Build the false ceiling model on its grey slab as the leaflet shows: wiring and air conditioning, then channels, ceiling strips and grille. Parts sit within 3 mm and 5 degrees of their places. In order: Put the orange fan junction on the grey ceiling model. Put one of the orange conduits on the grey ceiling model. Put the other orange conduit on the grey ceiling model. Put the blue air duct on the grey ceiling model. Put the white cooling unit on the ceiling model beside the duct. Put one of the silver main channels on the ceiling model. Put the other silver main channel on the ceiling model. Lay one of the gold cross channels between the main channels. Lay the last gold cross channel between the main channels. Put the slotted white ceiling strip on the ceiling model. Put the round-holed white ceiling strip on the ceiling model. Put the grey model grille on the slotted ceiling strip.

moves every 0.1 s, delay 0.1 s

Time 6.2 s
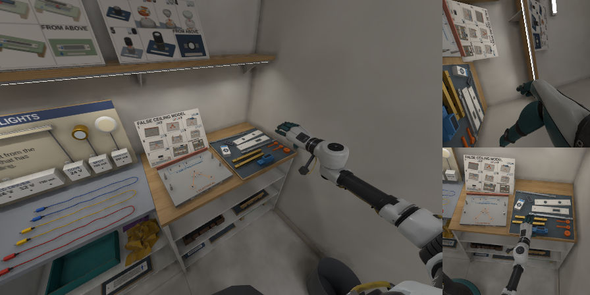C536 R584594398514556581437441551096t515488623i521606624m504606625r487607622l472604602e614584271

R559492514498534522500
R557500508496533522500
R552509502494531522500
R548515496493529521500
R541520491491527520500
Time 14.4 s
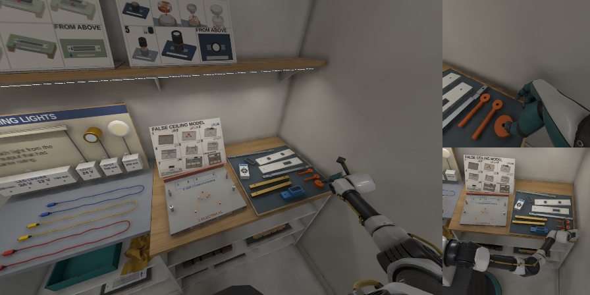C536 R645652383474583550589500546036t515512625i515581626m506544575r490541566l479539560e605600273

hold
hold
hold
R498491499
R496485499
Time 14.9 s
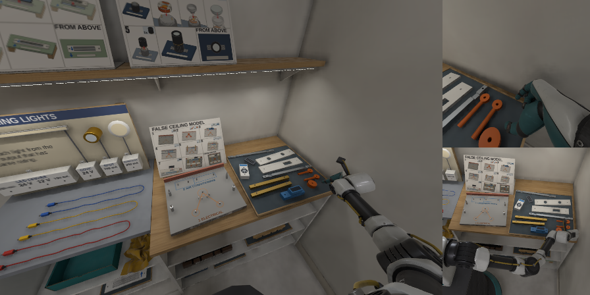C536 R645652383474583550589500546036t515512625i515581626m506544575r490541566l479539560e605600272

R487482498500501499500
R477485497
R470493497500502500500
R470501497
R479509498
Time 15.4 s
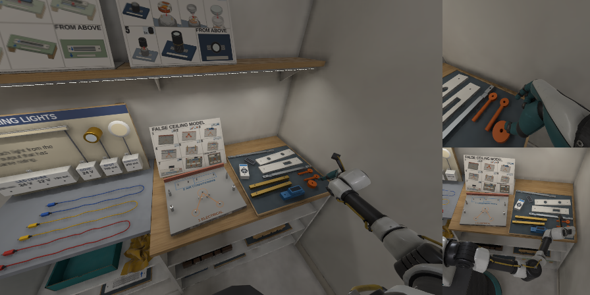C536 R635648383476583550590500544036t515512625i515581626m506544575r490541566l479539560e609597268

R490511499500501500500
R497508500
hold
hold
R499498498
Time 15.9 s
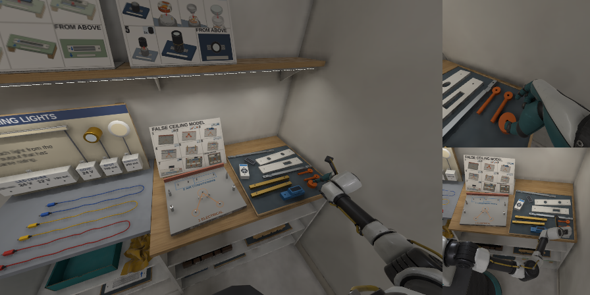C536 R633651383476583550590500543036t515512625i515581626m506544575r490541566l479539560e606601268

hold
hold
hold
R493502499
R488507499
R485513499
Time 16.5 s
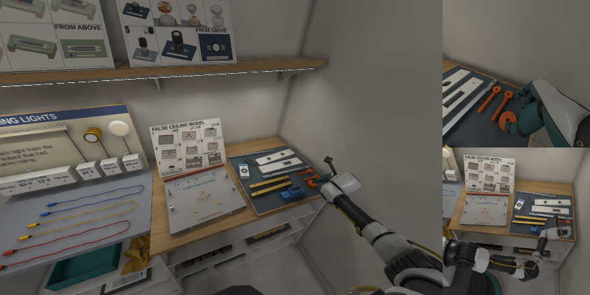C536 R631653383476583550590500543036t515512625i515581626m506544575r490541566l479539560e605603268

R487518499
R492518499
R496515499
R499507499
R499502499
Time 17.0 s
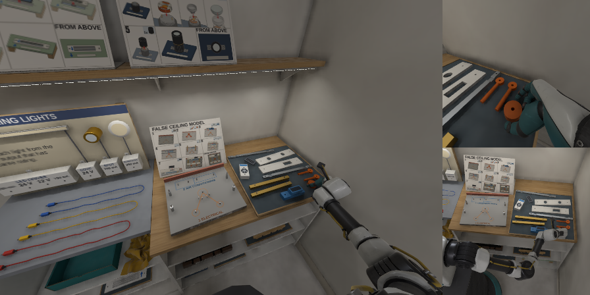C536 R628661382476583550590500543036t515512625i515581626m506544575r490541566l479539560e600609268

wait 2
R499498499
Rt500507500i500495500
hold
Ri500495500
Rt500505500i500494500
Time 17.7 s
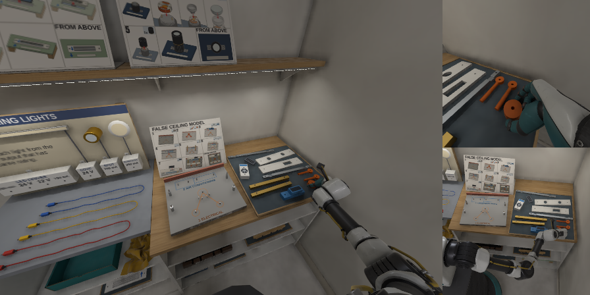C536 R628661383476583550590500543028t515518625i515577626m506544575r490541566l479539560e600609268

Ri500494500
Rt500504500i500497500
Rt500505499i500495499m500500499
Rt500510498i501489498m500500497r500500497l500500498
Rt501515497i502485497
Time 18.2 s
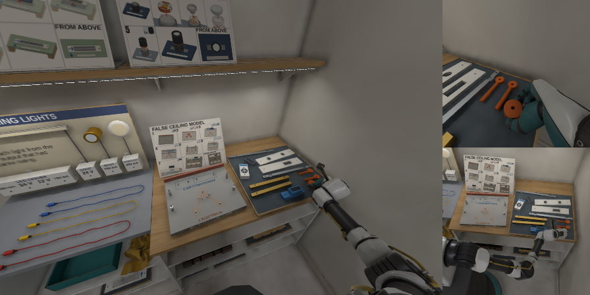C536 R628661383476583550590500543024t515520625i515574626m506544574r490541566l479539560e600609268

Rm500500497r500500497l501500497
Rt501516497i502484497m500500497r500500497
Rm500500497l501501498
Rm500500497r500500497l500500498
hold
Rm500500497r500501497l500500498
R499497499
R499492499m500500497r500501497l500501498
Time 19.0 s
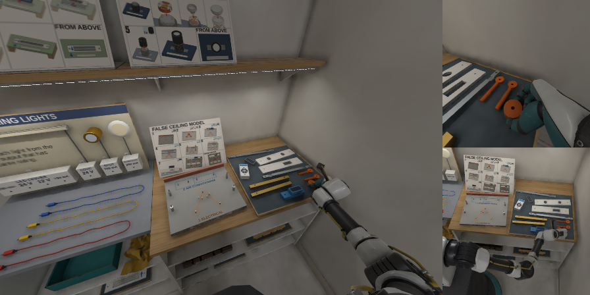C536 R628661383476583550590500543023t515520625i516573626m506544566r490541559l479540554e600609268

R499485499
R499478499m500501497r500501498l500501498
R499474499
R499475499
R499481499
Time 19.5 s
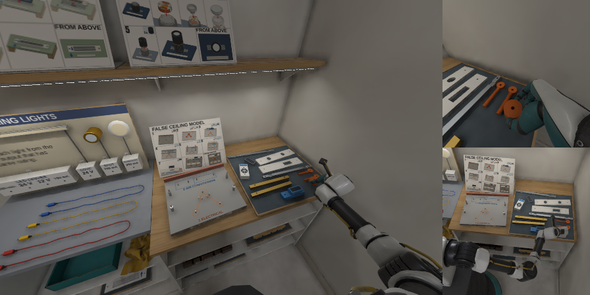C536 R628652383476583550590500543024t515520625i516573626m506545563r490542556l478541551e605603267

R499489499
hold
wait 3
B500500501
B500501508
B501503521
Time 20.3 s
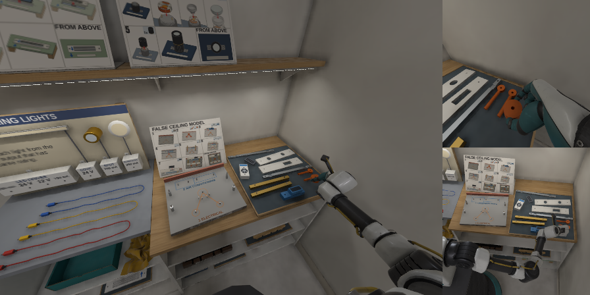C536 R628650383476583550590500543024t515520625i516573626m506545563r490542556l478541551e606601267

B502505535
B502507548
R498498500500500500500 B502508558
Rt502516497r500501499l500501499 B502510567
B502510572
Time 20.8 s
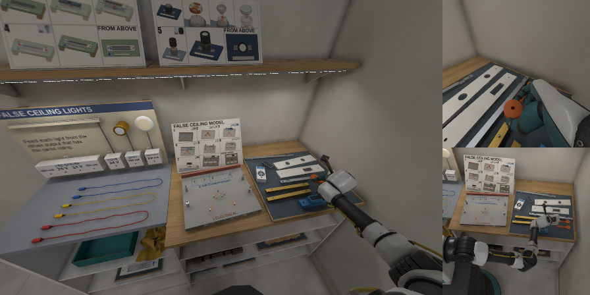C536 R627650383476583550590500543024t515520625i516573626m506545563r490542556l478541551e605600269

B503510573
B503510571
B502510565
B502508557
B502506546
